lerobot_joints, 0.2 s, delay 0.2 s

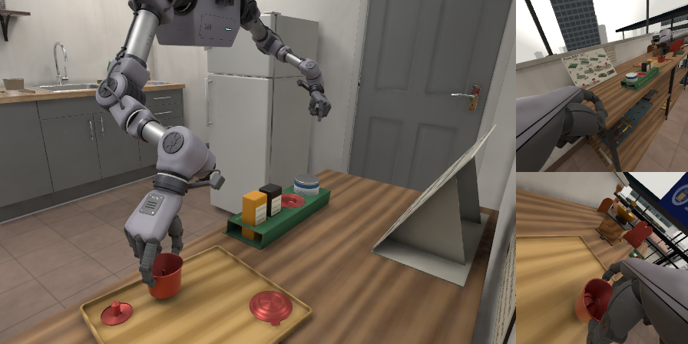R joints 0 36 73 -1 -70 87, 376 -652 61, 0 0 -100, 7 -100 0, 38, tips 15 12 117, 24 85 120, 5 45 65, -12 42 57, -27 39 52. L joints -30 70 116 109 -36 -35, 330 331 167, -13 -43 -89, -80 57 -16, 0, tips 33 -78 95, 26 -111 121, 5 -40 64, -11 -38 59, -27 -36 55. Torso joints 573. Base. Camera 754 -1034 435, -42 84 -34, 89 45 3
{"right_j1.pos": -0.4, "right_j2.pos": 36.4, "right_j3.pos": 72.7, "right_j4.pos": -0.6, "right_j5.pos": -69.9, "right_j6.pos": 86.9, "right_grip.pos": 40, "right_thumb_x.pos": 15.3, "right_thumb_y.pos": 11.5, "right_thumb_z.pos": 117.3, "right_index_x.pos": 24.1, "right_index_y.pos": 85.2, "right_index_z.pos": 120.2, "right_middle_x.pos": 5.0, "right_middle_y.pos": 44.6, "right_middle_z.pos": 64.8, "right_ring_x.pos": -11.7, "right_ring_y.pos": 42.1, "right_ring_z.pos": 57.4, "right_little_x.pos": -27.5, "right_little_y.pos": 39.0, "right_little_z.pos": 52.1, "left_j1.pos": -30.2, "left_j2.pos": 69.6, "left_j3.pos": 116.3, "left_j4.pos": 108.6, "left_j5.pos": -36.3, "left_j6.pos": -35.0, "left_grip.pos": 0, "left_thumb_x.pos": 32.6, "left_thumb_y.pos": -77.9, "left_thumb_z.pos": 94.6, "left_index_x.pos": 26.5, "left_index_y.pos": -110.6, "left_index_z.pos": 121.3, "left_middle_x.pos": 5.0, "left_middle_y.pos": -40.1, "left_middle_z.pos": 63.8, "left_ring_x.pos": -11.3, "left_ring_y.pos": -37.8, "left_ring_z.pos": 58.5, "left_little_x.pos": -26.8, "left_little_y.pos": -36.0, "left_little_z.pos": 54.7, "t1.pos": 573.0, "forward.pos": 0.0, "left.pos": 0.0, "turn_left.pos": 0.0}

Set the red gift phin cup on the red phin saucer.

{"right_j1.pos": -8.3, "right_j2.pos": 39.8, "right_j3.pos": 91.4, "right_j4.pos": 2.5, "right_j5.pos": -75.1, "right_j6.pos": 82.1, "right_grip.pos": 24, "right_thumb_x.pos": 15.3, "right_thumb_y.pos": 14.8, "right_thumb_z.pos": 116.8, "right_index_x.pos": 23.2, "right_index_y.pos": 78.6, "right_index_z.pos": 120.5, "right_middle_x.pos": 5.0, "right_middle_y.pos": 44.6, "right_middle_z.pos": 65.1, "right_ring_x.pos": -11.6, "right_ring_y.pos": 42.7, "right_ring_z.pos": 57.5, "right_little_x.pos": -27.3, "right_little_y.pos": 39.4, "right_little_z.pos": 51.6, "left_j1.pos": -30.2, "left_j2.pos": 69.6, "left_j3.pos": 116.3, "left_j4.pos": 108.6, "left_j5.pos": -36.3, "left_j6.pos": -35.0, "left_grip.pos": 0, "left_thumb_x.pos": 32.5, "left_thumb_y.pos": -78.1, "left_thumb_z.pos": 94.8, "left_index_x.pos": 26.4, "left_index_y.pos": -110.6, "left_index_z.pos": 121.3, "left_middle_x.pos": 5.0, "left_middle_y.pos": -39.5, "left_middle_z.pos": 63.8, "left_ring_x.pos": -11.1, "left_ring_y.pos": -37.9, "left_ring_z.pos": 58.4, "left_little_x.pos": -26.7, "left_little_y.pos": -36.6, "left_little_z.pos": 54.8, "t1.pos": 572.9, "forward.pos": 0.0, "left.pos": 0.0, "turn_left.pos": 0.0}
